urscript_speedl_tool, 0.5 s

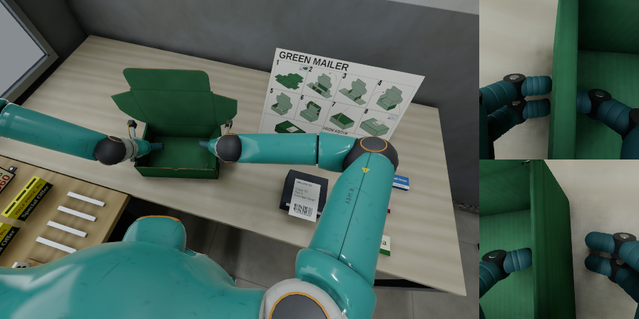R -66 673 407, -21 83 51, 96 27 -4, 44, tips 0 -31 130, 12 31 136, -12 31 136. L -307 691 423, 6 82 57, 100 -5 -3, 7, tips 0 11 128, 12 -13 130, -12 -14 130. Base. Camera 706, 1 88 47, 100 -1 0

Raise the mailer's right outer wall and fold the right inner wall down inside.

speedl(in_tool([0.001, -0.001, 0.000, 0.01, 0.00, 0.00]), a=5) # right
rq_move(199) # right
set_thumb([0.000, 0.011, -0.006]) # right
set_index([0.000, -0.013, -0.016]) # right
set_middle([0.000, -0.012, -0.014]) # right
speedl(in_tool([0.000, 0.000, 0.000, 0.00, 0.00, 0.00]), a=5) # left
rq_move(246) # left
set_thumb([0.000, 0.000, 0.000]) # left
set_index([0.000, 0.000, 0.000]) # left
set_middle([0.000, 0.000, 0.000]) # left
set_base([0.000, 0.000, 0.000])
